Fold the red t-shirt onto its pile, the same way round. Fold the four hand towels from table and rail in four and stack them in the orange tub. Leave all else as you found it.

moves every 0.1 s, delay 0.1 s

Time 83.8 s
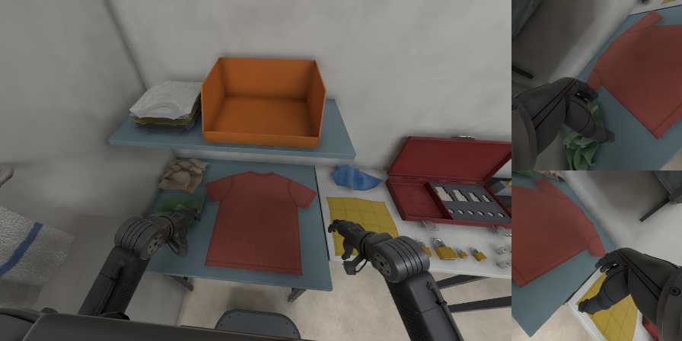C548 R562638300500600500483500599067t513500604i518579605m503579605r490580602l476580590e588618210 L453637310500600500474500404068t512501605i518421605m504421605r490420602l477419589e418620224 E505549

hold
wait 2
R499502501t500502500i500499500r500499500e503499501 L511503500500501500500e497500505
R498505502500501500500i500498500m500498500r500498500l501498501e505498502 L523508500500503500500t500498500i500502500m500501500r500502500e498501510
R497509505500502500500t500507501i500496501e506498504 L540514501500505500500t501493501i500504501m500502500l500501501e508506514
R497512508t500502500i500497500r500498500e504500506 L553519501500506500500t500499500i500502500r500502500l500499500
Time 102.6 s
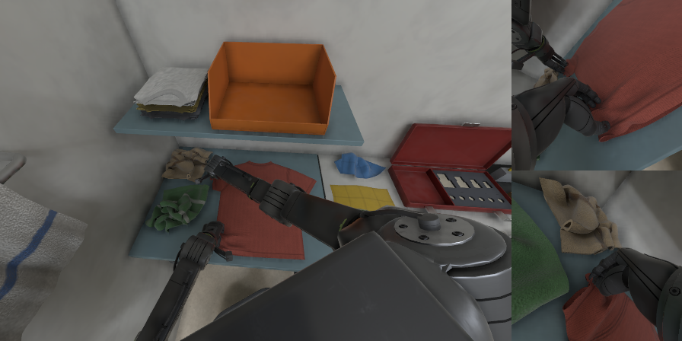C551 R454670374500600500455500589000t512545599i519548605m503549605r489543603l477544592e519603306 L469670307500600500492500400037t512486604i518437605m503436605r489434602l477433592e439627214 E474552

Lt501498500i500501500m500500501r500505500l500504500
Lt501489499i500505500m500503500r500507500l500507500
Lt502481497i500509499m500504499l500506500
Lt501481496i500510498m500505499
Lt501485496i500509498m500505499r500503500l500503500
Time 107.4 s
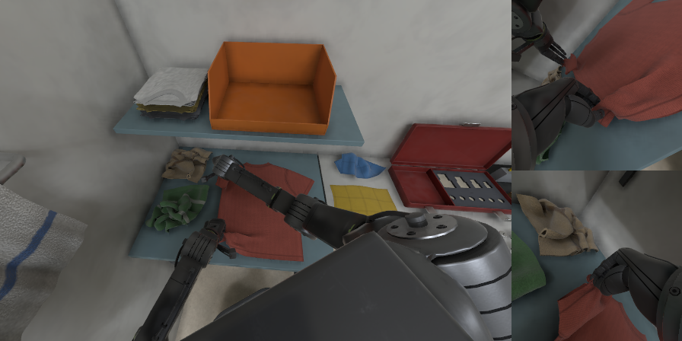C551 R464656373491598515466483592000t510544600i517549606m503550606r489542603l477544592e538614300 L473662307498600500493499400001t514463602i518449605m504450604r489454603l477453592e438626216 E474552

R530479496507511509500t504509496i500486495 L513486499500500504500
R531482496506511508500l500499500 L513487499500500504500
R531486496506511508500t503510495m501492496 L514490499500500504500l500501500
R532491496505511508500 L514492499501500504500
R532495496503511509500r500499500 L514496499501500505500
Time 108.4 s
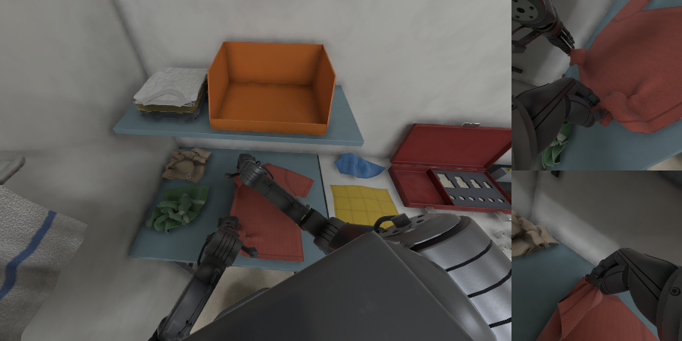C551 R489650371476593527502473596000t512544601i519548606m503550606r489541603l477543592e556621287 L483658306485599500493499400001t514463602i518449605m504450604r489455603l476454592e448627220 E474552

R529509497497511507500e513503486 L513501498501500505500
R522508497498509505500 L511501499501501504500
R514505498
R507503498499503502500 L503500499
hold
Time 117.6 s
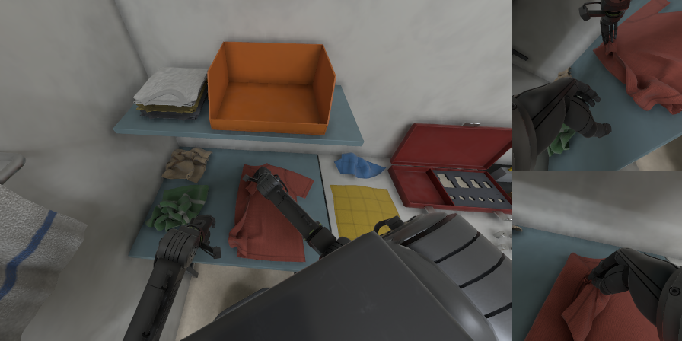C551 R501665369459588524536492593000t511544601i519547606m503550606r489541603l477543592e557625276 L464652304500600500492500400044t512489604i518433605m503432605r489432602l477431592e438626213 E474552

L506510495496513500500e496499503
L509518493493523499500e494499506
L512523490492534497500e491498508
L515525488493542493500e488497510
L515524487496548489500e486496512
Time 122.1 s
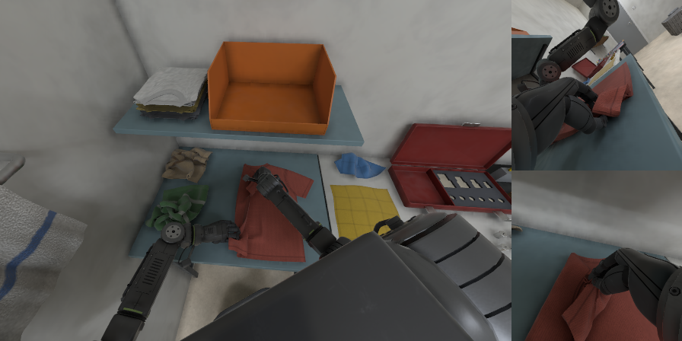C551 R501665369459588524536492593000t511544601i519547606m503550606r489541603l477543592e557625276 L481668305549587512416550479019t513472602i518443604m503439604r489441602l477439592e431623227 E474552

Lt499510502i500496501m500500501r500498500l500499500
Lt500502500i500501500r500503500l500503500
Lt500495499i500503499r500505500l500505500
Lt501488497i500506498m500502499r500505500
Lt501482496i500509498m500503499
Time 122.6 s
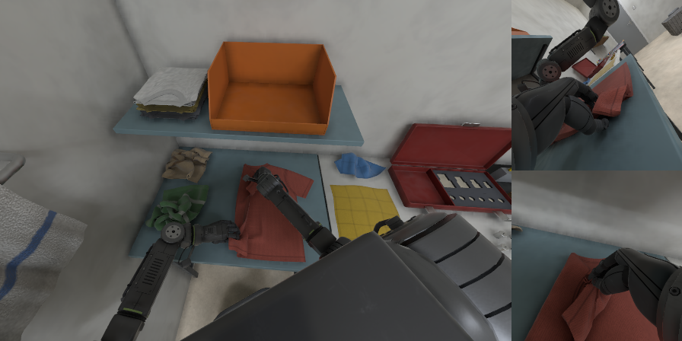C551 R501665369459588524536492593000t511544601i519547606m503550606r489541603l477543592e557625276 L481668305549586512416550479025t513478604i518442605m503439605r489442602l477441592e431623228 E474552

Lt500503501i500500501m500502500l500501500
Lt499507503i500499502m500504501
Lt499506502i500498501m500500501r500503500l500503500
Lt501492498i500504499m500502499
Lt501485495i500508497m500504498r500504500l500504500
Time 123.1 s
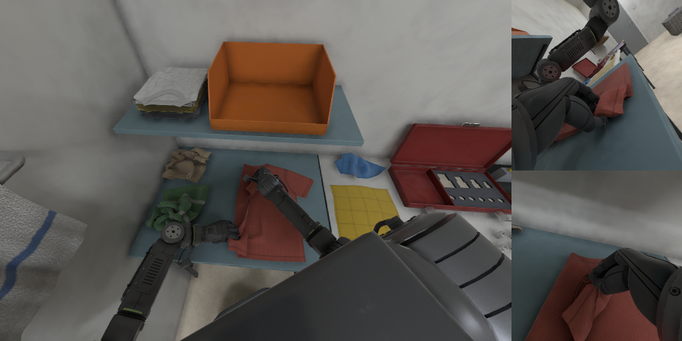C551 R501665369459588524536492593000t511544601i519547606m503550606r489541603l477543592e557625276 L481668305549586512416550479019t513475604i518445605m503443605r489446602l477444592e431623227 E474552

Lt501491498i500505499m500503499
Lt501492498i500505499m500503500
L500499499t501494498i500504499m500502500r500501500
Lt501492497i500505498m500503499r500502500l500501500
Li499506498m500503499l500502500
Lr500502500
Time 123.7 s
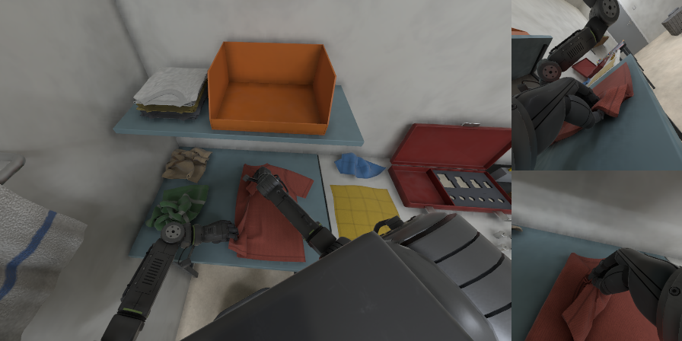C551 R501665369459588524536492593000t511544601i519547606m503550606r489541603l477543592e557625276 L481668305549586512416550479001t514463601i518450604m503448604r489450602l477448592e431623227 E474552

Lt501493497
Lt501492497r500501500l500501500
Lm500501500r500501500
Li500507498
Lm500502500r500501500l500501500
Lt501492497
Lr500501500
Li500508498
Lt501491496r500501500l500501500
Lm500502499
L500499499t501490496i500508497r500501500
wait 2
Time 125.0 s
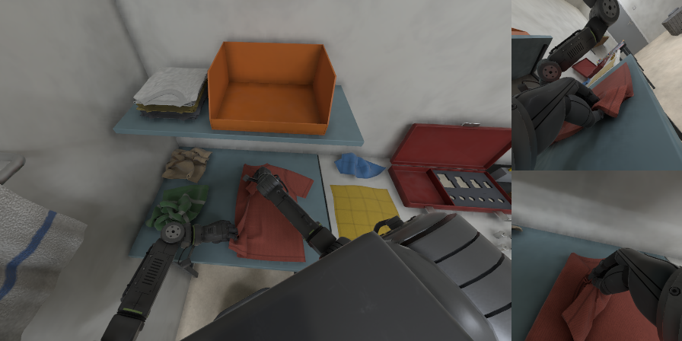C551 R501665369459588524536492593000t511544601i519547606m503550606r489541603l477543592e557625276 L481668305549586512416550479000t514462602i518450605m503450604r489454602l476452592e431623227 E474552

Li499509497m500503500
Ll500501500
L500498499500500501500
L501496498501500503500r500501500
L502492497502500507500t501489496
L503488495503500511500
L504485494503499513500i500510497m501503499l501501500
L504485494504499514500t501489495r500501500
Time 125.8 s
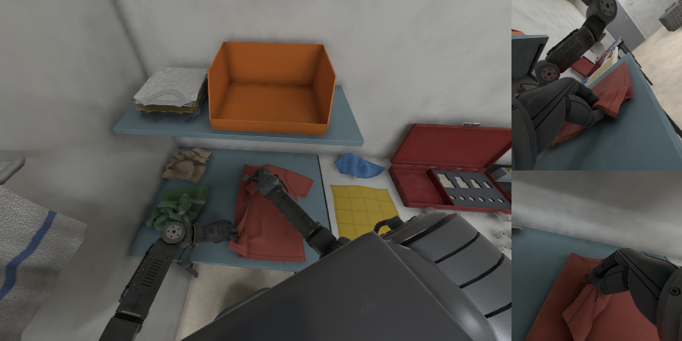C551 R501665369459588524536492593000t511544601i519547606m503550606r489541603l477543592e557625276 L481665305541590514412543480000t513462602i517450605m503450605r490455602l476453592e429623225 E474552

L505485493504499515500
L506486494504498515500t501488495l500501500
L508487493504498515500m500504498
L509488493504498515500i499511496
L509490494504498513500
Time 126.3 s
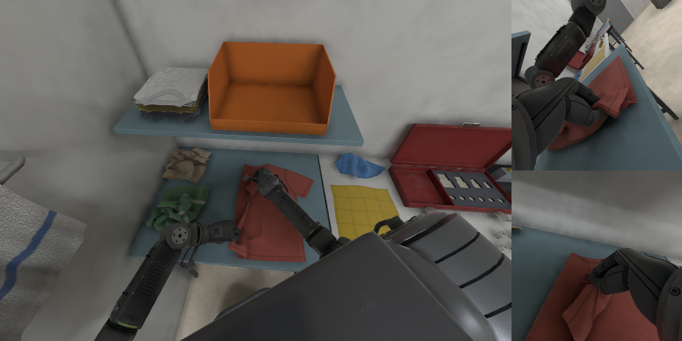C551 R501665369459588524536492593000t511544601i519547606m503550606r489541603l477543592e557625276 L483661303524595518406527480000t514463603i518450606m504450605r490455602l477454592e426622223 E474552

L508492495504499511500r500501500
L506494496503499508500
hold
hold
hold
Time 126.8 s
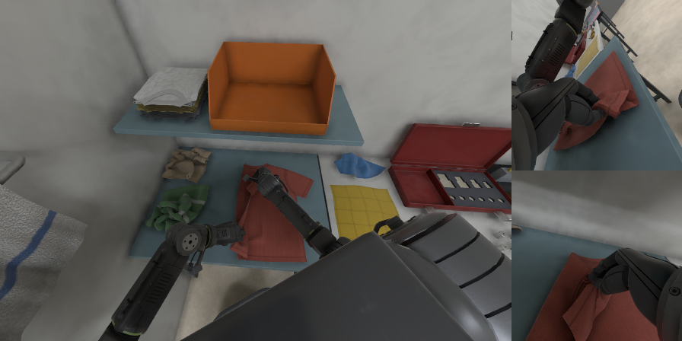C551 R501665369459588524536492593000t511544601i519547606m503550606r489541603l477543592e557625276 L485658301509597523403514479000t514463603i518450606m504451605r490456602l477454592e427623222 E474552

hold
hold
L499496499501500502500
L498492499502500505500
L498487499504500508500
L498483499505500510500
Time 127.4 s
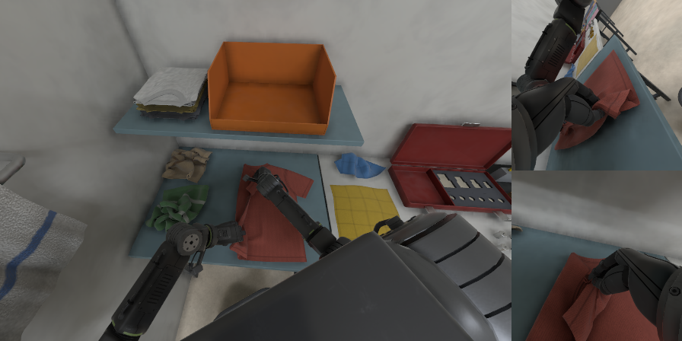C551 R501665369459588524536492593000t511544601i519547606m503550606r489541603l477543592e557625276 L485657301506597524403511479000t514463603i518450606m504451605r490456602l477454592e426623222 E474552

L499482499506500512500
L500483498505499513500
L502485498505499513500e499498509
L504487498505498513500e496496514
L507488498505498514500e494494518
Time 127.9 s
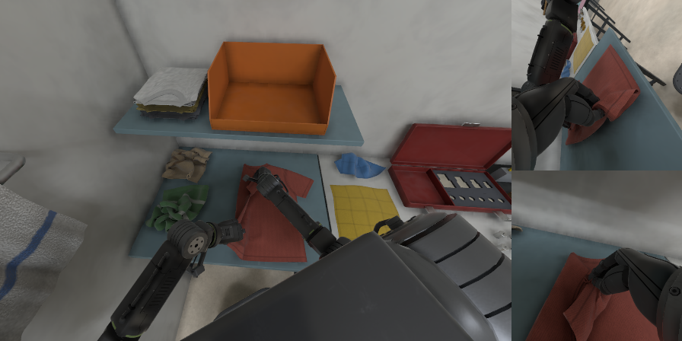C551 R501665369459588524536492593000t511544601i519547606m503550606r489541603l477543592e557625276 L484650301490595531402497479000t514463603i518450606m504451604r490456602l477454592e426622225 E474552

L509490497504497513500e495494520
L509492497504497511500e497494519
L508495497503498509500e498495516
hold
hold
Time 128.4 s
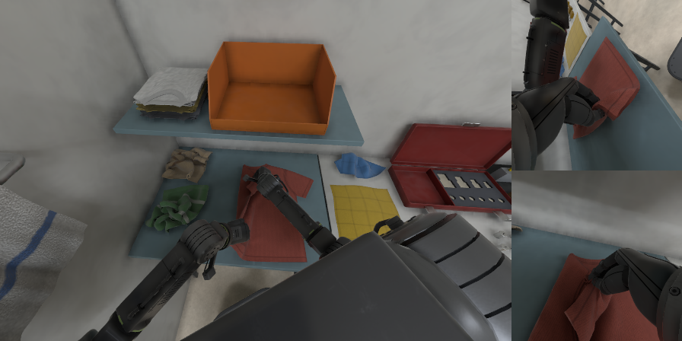C551 R501665369459588524536492593000t511544601i519547606m503550606r489541603l477543592e557625276 L487647301474590535405482475000t514463603i518450606m504451604r490456602l477454592e425620231 E474552

L501499499
hold
hold
hold
L504500498500500501500
L508501497501500503500e502498509
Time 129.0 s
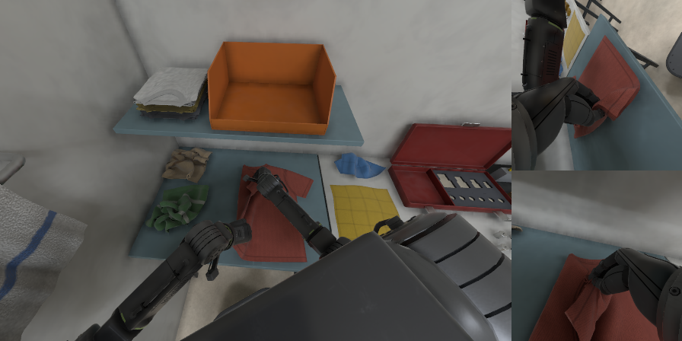C551 R501665369459588524536492593000t511544601i519547606m503550606r489541603l477543592e557625276 L487647301473589536405481475000t514463603i518450606m504451604r490456602l477454592e425620232 E474552

L514502496501501504500e503496515
L518504496501501506500e503494521
L520506496501501506500e505493523
L519508496501501507500e506493524
R500499499500500501500 L517509497501500506500e507494521
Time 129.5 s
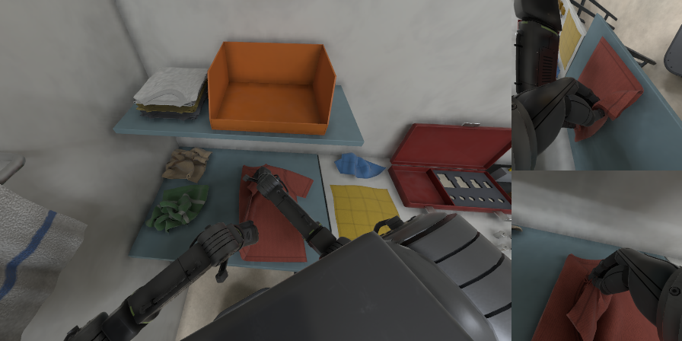C551 R501665369459588524536492593000t511544601i519547606m503550606r489541603l477543592e557625276 L492648300468587537406476475000t514463603i518450606m504451604r490456602l477454592e426618237 E474552

L514510497501501507500e508495518
L512512497500501507500e511498513
L510514497500501507500e513500509
L509517497499501507500
L507518497500501508500
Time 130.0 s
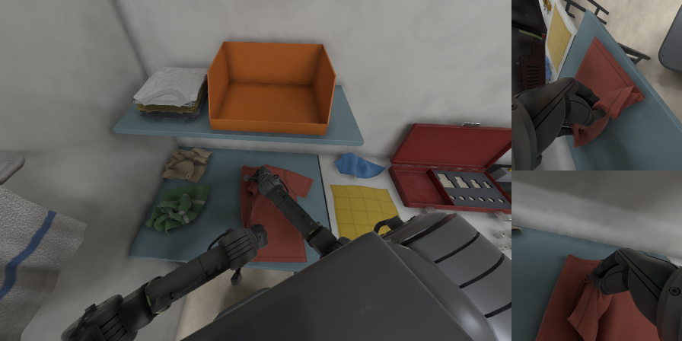C551 R501665369458588523536492593000t511544601i519547606m503550606r489541603l477543592e557625276 L498653299459583538409466476000t514463603i518450606m504451604r490456602l477454592e431617244 E474552

L505519498500501508500
L502520498500501507500
L500520499500500507500
L498519499500500506500
L496516499500500505500
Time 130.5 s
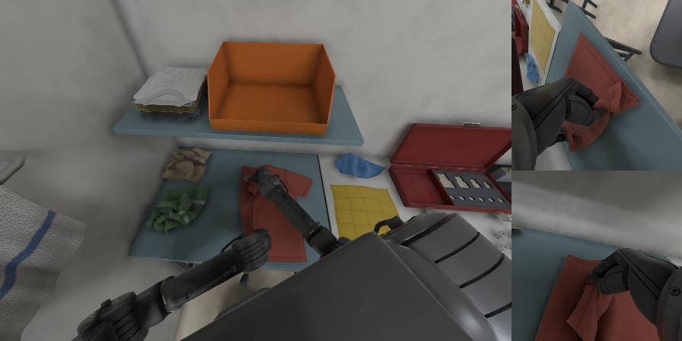C551 R501665369458588523536492593000t511544601i519547606m503550606r489541603l477543592e557625276 L499661299451578538413456477000t514463603i518451606m504451604r490456602l477454592e435618245 E474552

L496512499500500504500
L496507499500500503500
hold
L499501499
hold
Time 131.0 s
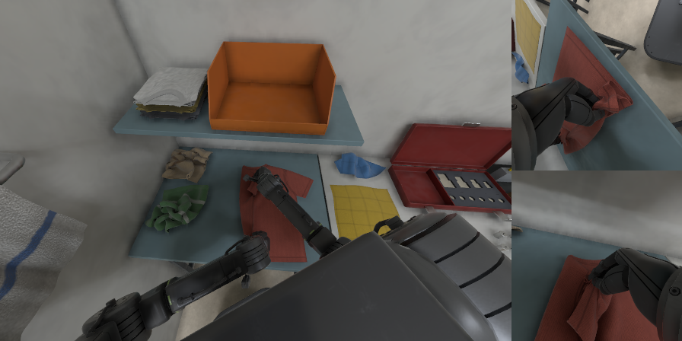C551 R501665369458588523536492593000t511544601i519547606m503550606r489541603l477543592e557625276 L498665299447576538415452477000t514463603i518451606m504451604r490456602l477454592e436618245 E474552

L500500499
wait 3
Le507507488
Le516515474
Le525519464
Le530519460
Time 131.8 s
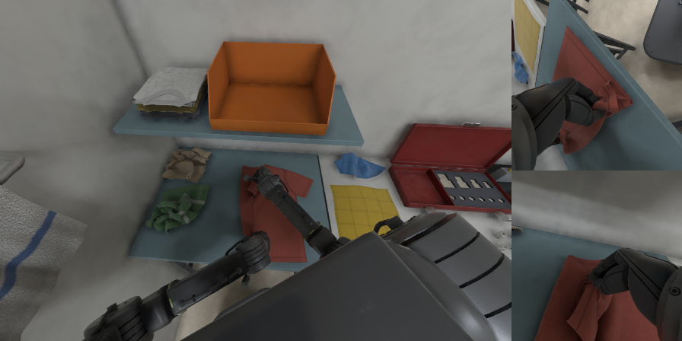C551 R501665369458588523536493593000t511544601i519547606m503550606r489541603l477543592e557625276 L498665299447576537415452477000t514463603i518451606m504451604r490456602l477454592e439622239 E474552

Le534516460
Le528511468
hold
hold
hold
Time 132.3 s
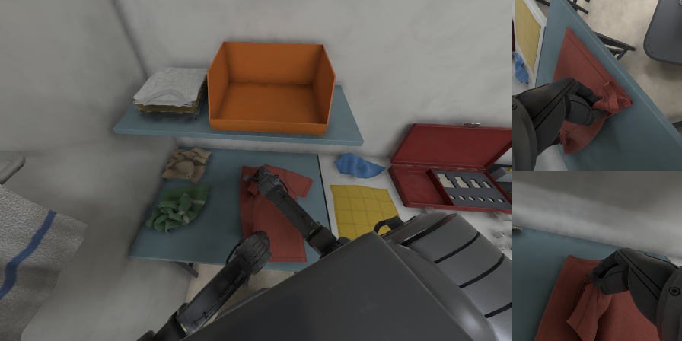C551 R501665369458588523536492593000t511544601i519547606m503550606r489541603l477543592e557625276 L498665299447576537415452477000t514463603i518451606m504451604r490456602l477454592e449626228 E474552

hold
hold
Le492498508
Le479493523
L500499499e468486538
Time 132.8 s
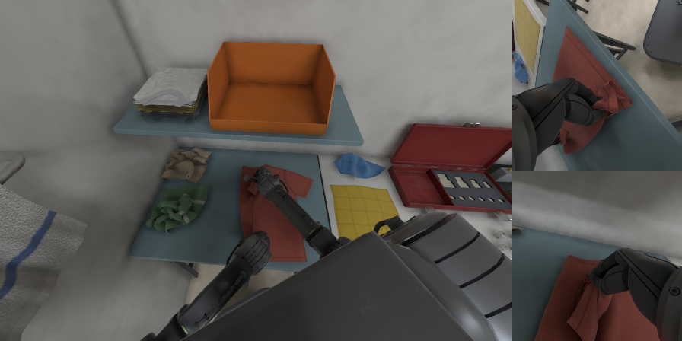C551 R501665369458588523536492593000t511544601i519547606m503550606r489541603l477543592e557625276 L498665299447576538415452477000t514463603i518451606m504451604r490456602l477454592e448626228 E474552

Le463479547
L499500499e465473552
Le469468554
Le474463554
R500498499500500499500 L498499499499499499500e480462550
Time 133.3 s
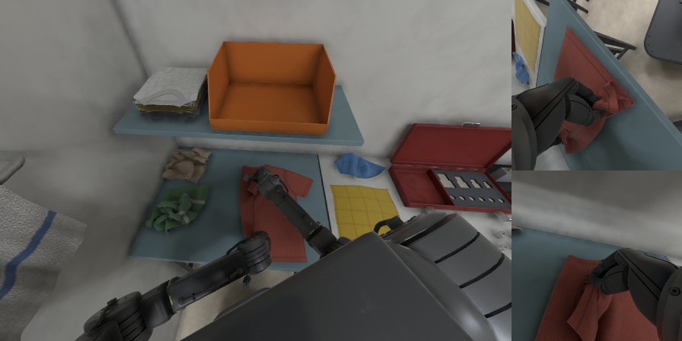C551 R501665369458588523536492593000t511544601i519547606m503550606r489541603l477543592e557625276 L498665299447576538415452477000t514463603i518451606m504451604r490456602l477454592e436618245 E474552

R499495499500499498500 L497496499498498497500e483468537
R496491500501497496500 L495492500496496493500e484478522
R493486500502495493500 L494487500494494489500e481486508
R490482501502494491500 L492483500493492486500
R487480501502493490500 L490482500492491484500
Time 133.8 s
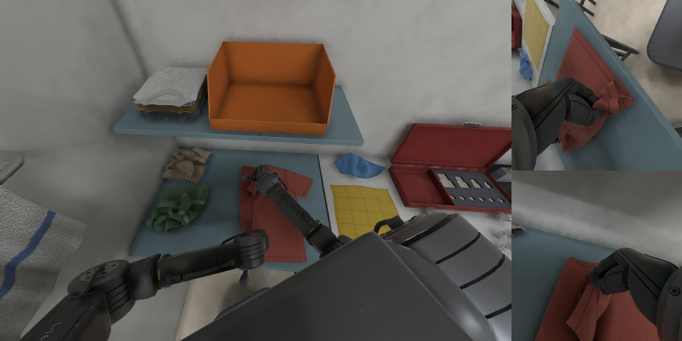C551 R500662369463590523531489594000t511544601i519547606m503550606r489541603l477543592e557624278 L497662299453582531412459474000t514463603i518451606m504451604r490456602l477454592e427606258 E474552

R485481501502493489500 L488483501492490483500
R483482501502492489500 L487485501492490483500
R481483501503492490500 L486487501493489483500
R478483501504491490500 L484488501495488484500
R475484500504490490500 L482490501496487484500
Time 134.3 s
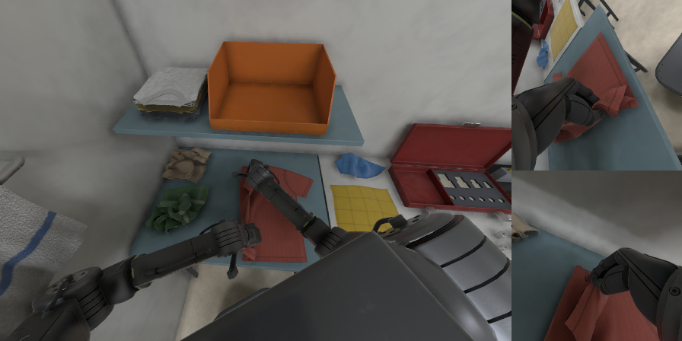C551 R494655370473594523521483596000t511544601i519547606m503550606r489541603l477543592e555623282 L493657299468593517409475466000t514463603i518450606m504451604r490456602l477454592e419605255 E474552

R472484501504490491500 L480491501497487484500e477503473
R470486501505490491500 L477493501497487484500e478503470
R468487501505489491500 L476494501498486484500e478502470
R468491501504489491500 L475496501498486485500
R468495501502489491500e483491519 L476498501499487487500
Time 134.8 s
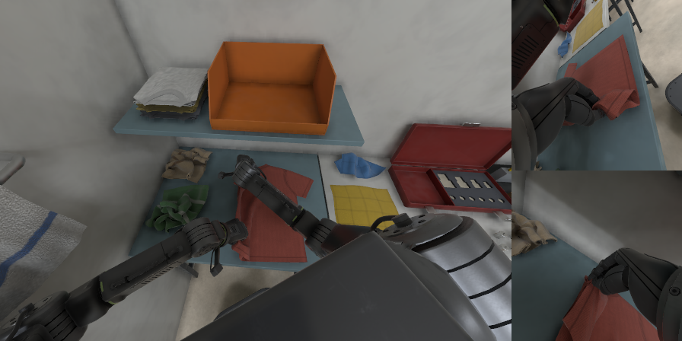C551 R482650371483595525502475597000t511544601i519547606m503550606r489541603l477543592e548621289 L484654300489599509414495449000t514463603i518450606m504451604r490456602l477454592e408606242 E474552

R468499502499489492500e484487524 L476501501499488489500
R469504502497489492500e484484528 L476504501499489491500
R470509503495489492500 L476507501499489493500
R471512503494488492500 L476510501500489494500
R471514503494488492500 L477512501500490494500
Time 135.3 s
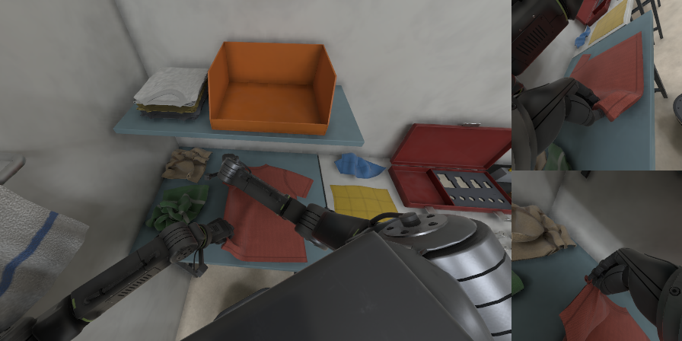C551 R471652372490597521487478597000t511544601i519546606m503550606r489541603l477543592e542617296 L476655300500600506423504437000t514462603i518450606m504451604r490456602l477454592e403605235 E474552

R472515502494489492500 L478513501499490494500
R473516502494490493500 L479514501498492493500
R474518502493492495500 L479514501497494493500
R475520502492493496500 L480515502496495493500
R475521502492494497500 L479516502495496493500
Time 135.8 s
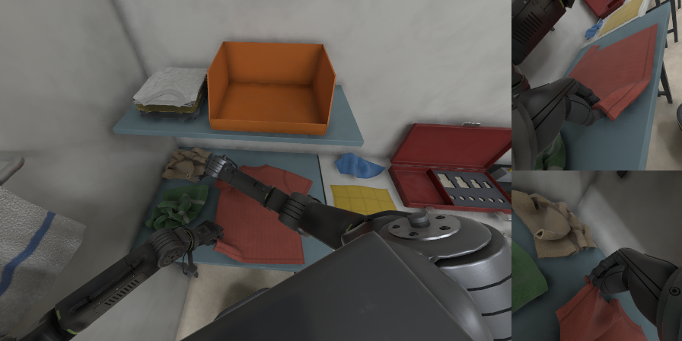C551 R458660373497600509471490595000t511544601i519546606m503550606r489541603l477543592e527610302 L467661301509600504431509428000t513462603i518450606m504451604r490456602l477454592e398604227 E474552

R476521501492494497500 L479516501495497493500
R479519500493495498500i498489495 L481514501496498494500
R500496498501501500500 L497500498500500499500
hold
hold
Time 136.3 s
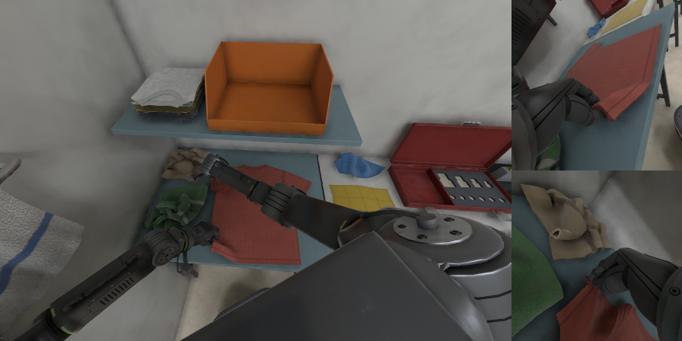C551 R453664373499600503467497594000t511544601i519546605m503550606r489541603l477543592e518605304 L464663301512599502433510427000t513462603i518450606m504451604r490456602l477454592e397603227 E474552

R502496497502501500500
R499498498
L497500498
Le505506497
Le508510494
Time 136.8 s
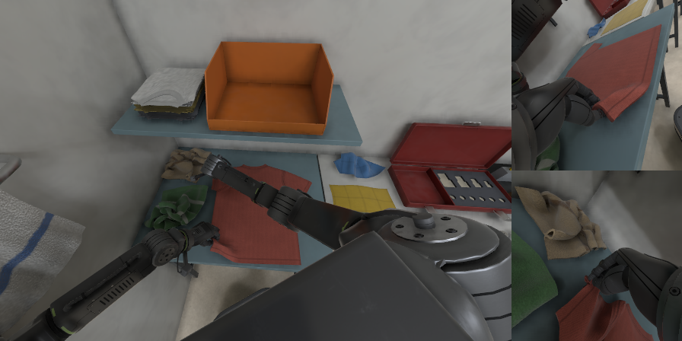C551 R455662373498600506468494595000t511544601i519546605m503550606r489541603l477543592e522608303 L464663301512599502433510427000t513462603i518450606m504451604r490456602l477454592e397604227 E474552

Le510512492
hold
R500499499 L499499499
hold
hold
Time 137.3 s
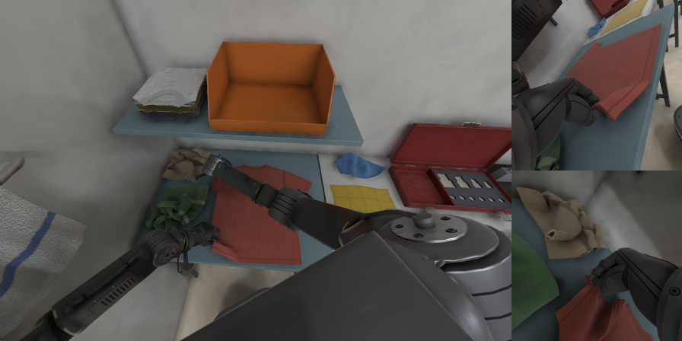C551 R455662373498600506468494595000t511544601i519546605m503550606r489541603l477543592e523608304 L465663301513599502433510427000t513462603i518450606m504451604r490456602l477454592e399605227 E474552

hold
hold
hold
hold
hold
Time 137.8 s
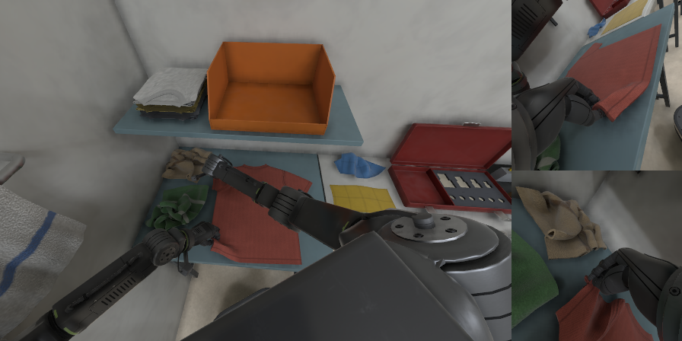C551 R456662373498600506468494595000t511544601i519546605m503550606r489541603l477543592e524608304 L465663301513599502433510427000t513462603i518450606m504451604r490456602l477454592e399605227 E474552

hold
hold
hold
hold
hold
hold
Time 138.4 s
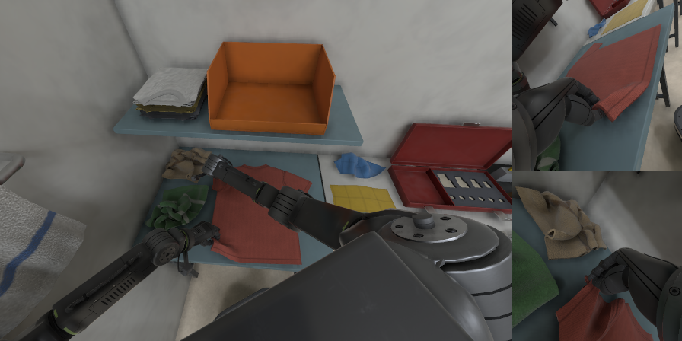C551 R456662374498600506468494595000t511544601i519546605m503550606r489541603l477543592e524608304 L465663301513599502433510427000t513462603i518450606m504451604r490456602l477454592e399605227 E474552

hold
L500500499e506507495
Le516517486
Le526527478
Le535531475
Le541533474
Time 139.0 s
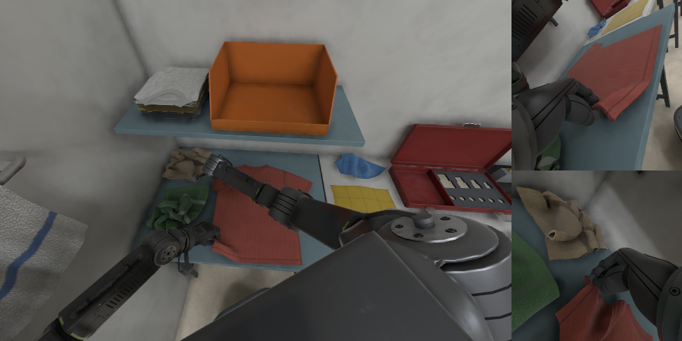C551 R456662373499600506468494595000t511544601i519546605m503550606r489541603l477543592e525608304 L467663301513599502433510427000t513462603i518450606m504451604r490456602l477454592e407611221 E474552

Le547532476
Le553530479
Le558528482
Le549521487
hold
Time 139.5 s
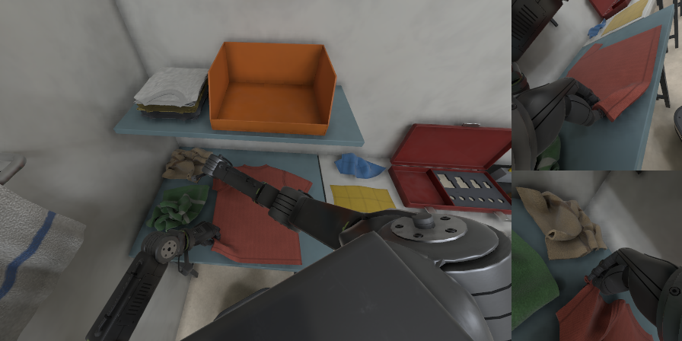C551 R456662373499600506468494595000t511544601i519546605m503550606r489541603l477543592e525608304 L466663301513599502433510427000t513462603i518450606m504451604r490456602l477454592e422621214 E474552

hold
L500500499
hold
hold
hold
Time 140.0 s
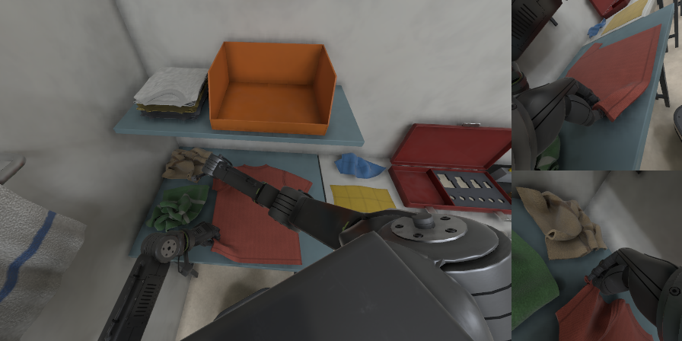C551 R456662373499600506468494595000t511544601i519546605m503550606r489541603l477543592e525608304 L466663301513599502433510427000t513462603i518450606m504451604r490456602l477454592e430624212 E474552

hold
hold
hold
hold
hold
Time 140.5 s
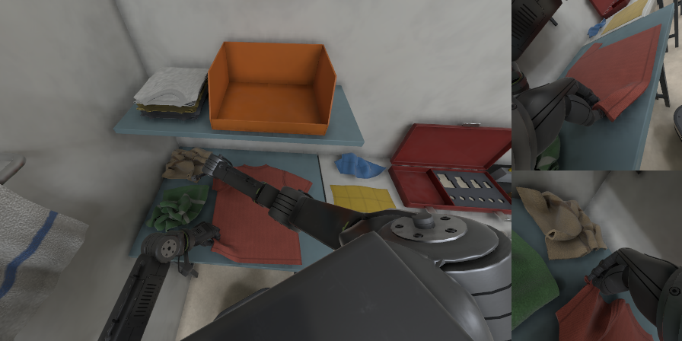C551 R456662373499600506468494595000t511544601i519546605m503550606r489541603l477543592e525608304 L466663301513599502433510427000t513462603i518450606m504451604r490456602l477454592e430624212 E474552

hold
hold
hold
hold
hold
